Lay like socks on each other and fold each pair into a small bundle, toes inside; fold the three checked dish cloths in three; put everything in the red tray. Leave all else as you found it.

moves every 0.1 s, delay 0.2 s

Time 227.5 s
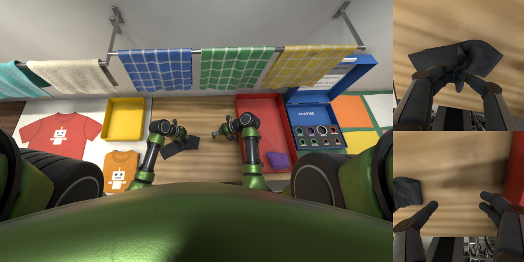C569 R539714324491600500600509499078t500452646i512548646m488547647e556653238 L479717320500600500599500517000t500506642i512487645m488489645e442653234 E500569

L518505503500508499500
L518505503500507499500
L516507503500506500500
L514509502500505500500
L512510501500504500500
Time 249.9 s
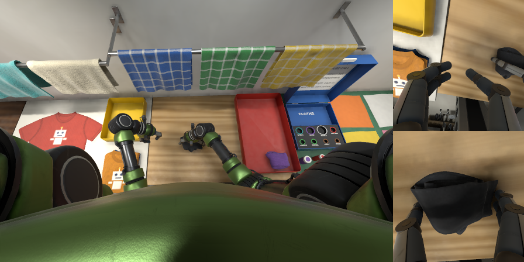C569 R494735321500600500600500500126t500424645i512574647m488574647e555654251 L441701318499600500599501517026t500522646i512479647m488479647e451652233 E500569

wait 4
Rt500503500i500499500m500499500
R500499498t500505502i500496501m500496501
Rt500502500i500498500m500498500
Rt500503501i500497501m500497501
Rt500506502i500495502m500495502
Rt500509503i500493502m500493502
hold
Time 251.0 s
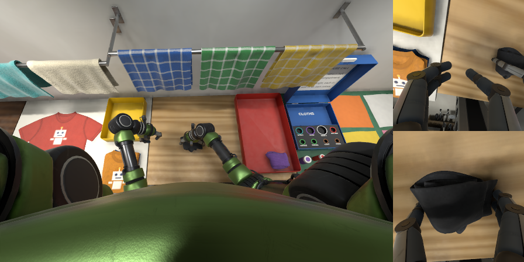C569 R494735321500600500600500500126t500428646i512571647m488571647e555654250 L441701318499600500599501517026t500522646i512479647m488479647e451652233 E500569

hold
Rt500503500i500498500m500498500
hold
R500500499t500502500
Rt500502500i500499500m500499500
R499499499i500498500
Rt500502500m500499500
Rm500498500
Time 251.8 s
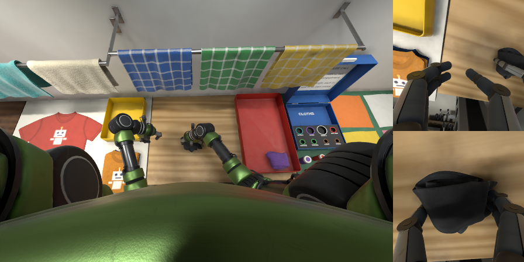C569 R494735321500600500600500500108t500438649i512563649m488563649e555654251 L441701318499600500599501517026t500522646i512479647m488479647e451652233 E500569

Rt500502500i500499500
R500500499
Ri500499500m500499500
R499500499t500501500
hold
Rt500501499i500499499
Rm500499499
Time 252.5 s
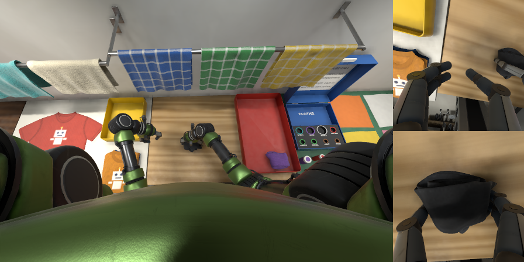C569 R494735321500600500600500500102t500441649i512561649m488560649e555654251 L441701318499600500599501517026t500522646i512479647m488479647e451652233 E500569

Rt500501500i500499500
R500499499t500503500i500498500m500497500
Ri500497500m500497500
R499499499m500498500
Rt500502500i500498500m500498500
Rt500503499i500498499m500498499
hold
Rt500503499i500497499m500497499
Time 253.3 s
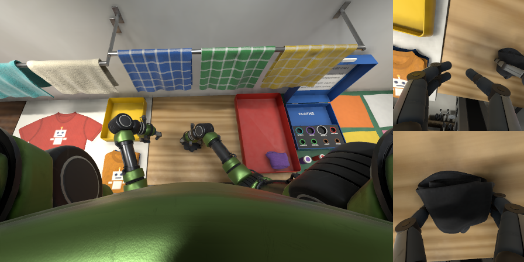C569 R493735321500600500600500500095t500445648i512557648m488557649e555654251 L441701318499600500599501517026t500522646i512479647m488479647e451652233 E500569

Rt500504500i500496500m500496500
Rt500505500i500495500m500495500
Rt500505499i500495500m500495500
Rt500505499i500495500m500495500
Rt500505499i500494499m500495499
Rt500506499i500493499m500493499
Rt500507499i500493499m500493499
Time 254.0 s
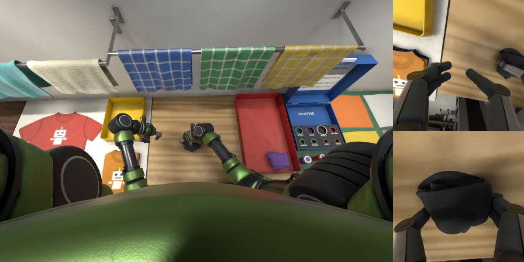C569 R493735321500600500600500500079t500453646i512549648m488549648e555654251 L441701318499600500599501517026t500522646i512479647m488479647e451652233 E500569

Rt500510498i500490499m500490499
Rt500511498i500489499m500490499
Rt500511498i500489499m500489499
Rt500510499i500490499m500490499
Rt500509499i500491499m500491499
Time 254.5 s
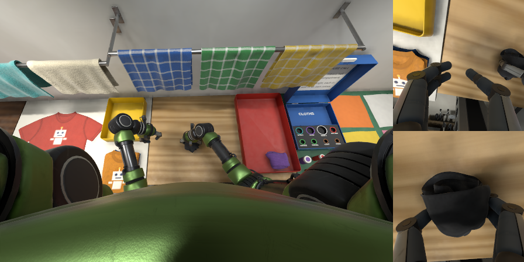C569 R493735321500600500600500500057t500464644i512538646m488538646e555654251 L441701318499600500599501517026t500522646i512479647m488479647e451652233 E500569

Rt500508499i500492499m500492499
R500499499t500508499i500493499m500492499
R500496499t500507500i500493500m500493500
R500492500t500506500i500494500m500494500
R500490500t500506500i500494500m500494500
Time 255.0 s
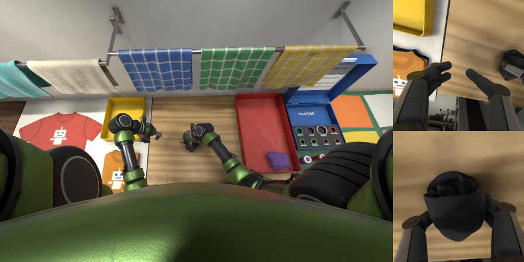C569 R493735321500600500600500500032t500476643i512526645m488526645e555654251 L441701318499600500599501517026t500522646i512479647m488479647e451652233 E500569

R500489500t500506499i500494499m500494499
R500489499t500506499i500494499m500494499
R501490499t500506498i500494499m500494499
R500490499i500494499
R501490500t500505499
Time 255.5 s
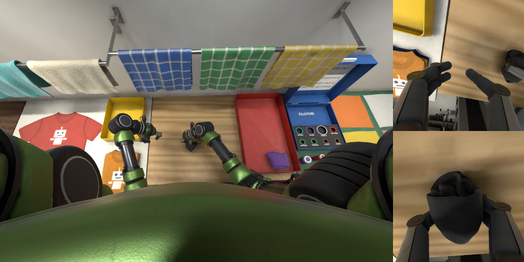C569 R493731321500600500600500500020t500482643i512520645m488520645e555654250 L441701318499600500599501517026t500522646i512479647m488479647e451652233 E500569

R500489499t500503500i500497500m500497500
R500490500t500502500i500498500m500498500
R500494499t500501500i500499500m500499500
Rt500501500i500499500m500499500
Rt500500501
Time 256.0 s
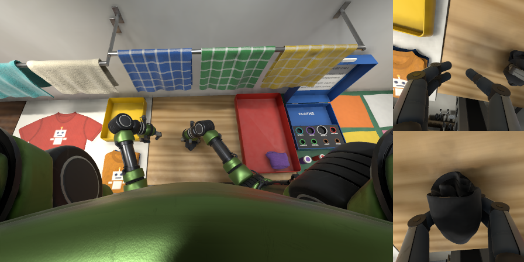C569 R493727321500600500600500500020t500482644i512519646m488519646e556654249 L441701318499600500599501517026t500522646i512479647m488479647e451652233 E500569

Ri500500501m500499500
Rt500500501
R500499499t500501500i500499500m500499500 L500498499
R500494499e500495500 L500494499e500495500
R500486499e500487500 L500486499e500487500
R501476499e500479500 L501477499e500479500
